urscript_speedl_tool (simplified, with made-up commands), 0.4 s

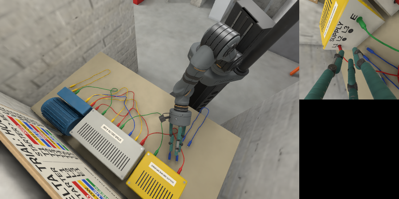R 144 690 71, -8 58 -81, -84 41 37, 30. Base. Camera 831, 2 90 45, 100 -3 0

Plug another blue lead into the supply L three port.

speedl(in_tool([-0.096, 0.065, 0.099, 0.00, 0.00, 0.00]), a=5)
rq_move(196)
set_base([0.000, 0.000, 0.000])
